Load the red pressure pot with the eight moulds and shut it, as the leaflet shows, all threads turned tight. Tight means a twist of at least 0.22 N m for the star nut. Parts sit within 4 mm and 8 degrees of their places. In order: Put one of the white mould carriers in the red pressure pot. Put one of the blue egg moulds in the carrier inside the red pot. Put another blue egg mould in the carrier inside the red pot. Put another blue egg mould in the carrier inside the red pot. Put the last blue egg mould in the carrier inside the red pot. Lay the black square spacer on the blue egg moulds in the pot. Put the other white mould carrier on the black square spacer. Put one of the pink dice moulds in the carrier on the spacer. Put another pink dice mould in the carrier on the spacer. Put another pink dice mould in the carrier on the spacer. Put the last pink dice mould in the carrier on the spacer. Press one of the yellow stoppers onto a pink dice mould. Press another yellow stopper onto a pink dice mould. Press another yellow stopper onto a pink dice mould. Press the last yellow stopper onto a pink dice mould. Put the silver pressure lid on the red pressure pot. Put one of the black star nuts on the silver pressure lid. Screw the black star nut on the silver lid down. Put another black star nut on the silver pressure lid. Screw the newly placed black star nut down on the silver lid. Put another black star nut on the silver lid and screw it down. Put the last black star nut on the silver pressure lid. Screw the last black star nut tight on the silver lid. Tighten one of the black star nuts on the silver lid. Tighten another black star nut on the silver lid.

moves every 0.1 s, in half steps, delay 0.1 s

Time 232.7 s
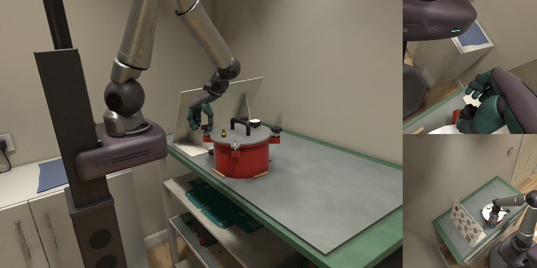C519 R492578488500600500413500550047t515512625i522574625m504574626r487575622l472576609e476459441

R470500564t499512499e512500527
R516500566t495512499
R555502550t491506499
R570502506t491499500
R561502463t496495500
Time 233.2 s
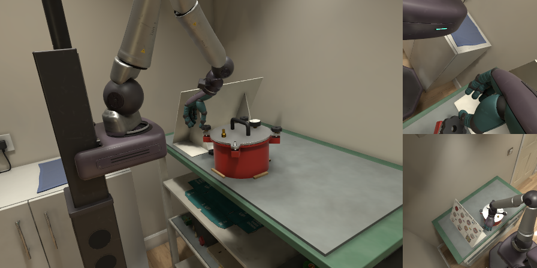C519 R490578498500600500413500550031t516528623i522574625m504574626r487575622l472576609e477459444

R524500434t498492501
R484500429t501490501
R446500453t505492502
R426500488t509497501
R439500532t509504501
